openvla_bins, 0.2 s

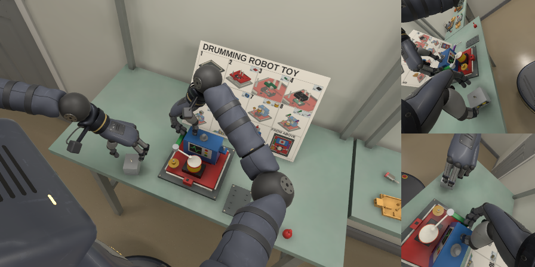R -39 -8 847, 22 68 70, -90 -14 42, 24, tips 15 26 124, 23 64 124, 6 65 124, -10 40 66, -22 39 59. L -219 66 822, -6 59 81, -100 -4 -4, 59, tips 15 -10 124, 24 -84 125, 6 -84 125, -10 -41 66, -21 -39 60. Base. Camera 1591, 5 -60 -80

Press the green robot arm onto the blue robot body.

128 131 131 128 128 128 80 128 128 128 128 129 129 128 129 129 128 128 128 128 128 128 128 128 128 128 128 128 158 128 128 128 128 128 128 128 128 128 128 128 128 128 128 128 128 128 128
